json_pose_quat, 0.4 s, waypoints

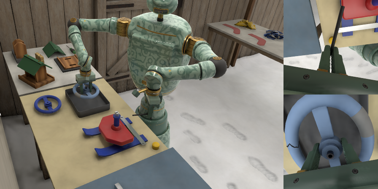R 358 -310 900, 1 0 -100, 87 -49 1, 45. L 509 212 1053, 0 0 -100, -76 -65 0, 5. Base. Camera 1384 599 1788, -75 -38 -55, -50 86 8
{"right": {"position": [0.358, -0.310, 0.900], "rotation": [0.003, 0.863, 0.504, 0.002], "gripper": 0.045}, "left": {"position": [0.509, 0.212, 1.053], "rotation": [0.000, -0.909, 0.416, -0.002], "gripper": 0.005}, "base": [0.000, 0.000, 0.000]}

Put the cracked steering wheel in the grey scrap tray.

{"right": {"position": [0.359, -0.310, 0.881], "rotation": [0.003, 0.863, 0.505, 0.005], "gripper": 0.035}, "left": {"gripper": 0.000}}
